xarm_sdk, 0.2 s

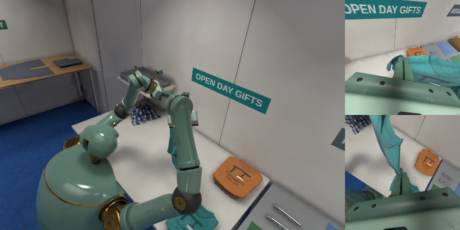R 487 -197 483, 51 27 -82, 71 -67 22, 3. L 607 30 485, 77 -36 -53, -45 -89 -4, 2. Base. Camera -6 -648 997, 56 61 -56, 76 -65 5
right.set_servo_cartesian([486.8, -197.4, 482.7, 164.7, -31.9, 54.9])
right.set_gripper_position(20)
left.set_servo_cartesian([606.9, 30.4, 484.9, -175.8, -58.1, -30.1])
left.set_gripper_position(17)
base.move(0.0, 0.0, 0.0)

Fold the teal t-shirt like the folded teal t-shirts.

right.set_servo_cartesian([473.9, -192.4, 482.1, 168.2, -30.5, 47.4])
right.set_gripper_position(0)
left.set_servo_cartesian([616.9, 20.7, 484.2, -172.6, -57.5, -34.6])
left.set_gripper_position(28)
base.move(0.0, -0.3, 0.0)
